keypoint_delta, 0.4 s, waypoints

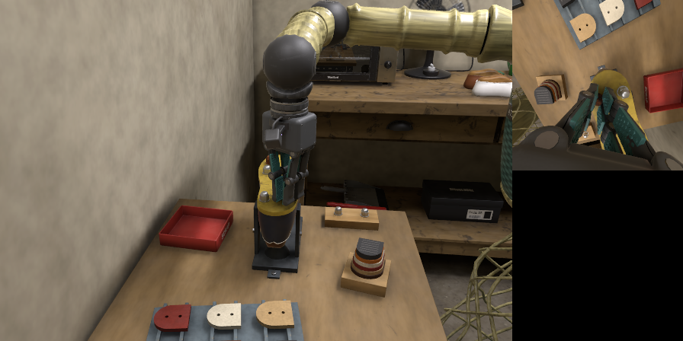R 53 363 709, 0 100 0, -75 0 66, 11. Camera 535, -1 41 91, 100 2 0

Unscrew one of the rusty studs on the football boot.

R500500500505500489495500511
